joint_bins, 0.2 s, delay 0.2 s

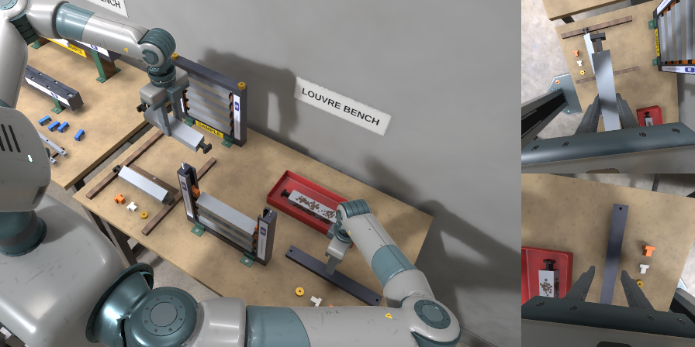R joints 78 58 -101 101 -102 70 -44, 564 -386 848, 1 -1 -100, -100 0 -1, 62. L joints 111 38 -104 114 -75 83 -22, 540 170 1116, 0 0 -100, 100 -8 0, 35. Torso joints 774. Base. Camera 0 -437 1902, 54 31 -79, 53 -84 3

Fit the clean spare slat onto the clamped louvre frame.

125 142 127 143 122 126 130 123 127 107 132 125 129 124 150 1 128 128 128 128
